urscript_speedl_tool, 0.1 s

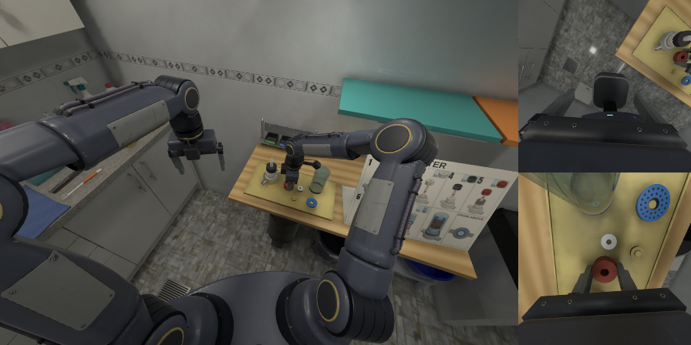R 133 650 484, 0 100 0, -14 0 -99, 43. L -169 407 363, 0 100 0, 99 0 12, 110. Base. Camera 680, 0 76 65, 100 0 0

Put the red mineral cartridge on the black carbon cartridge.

speedl(in_tool([0.005, -0.001, -0.126, 0.00, 0.00, 0.00]), a=5) # right
rq_move(179) # right
speedl(in_tool([0.000, 0.000, 0.000, 0.00, 0.00, 0.00]), a=5) # left
rq_move(0) # left
set_base([0.000, 0.000, 0.00])
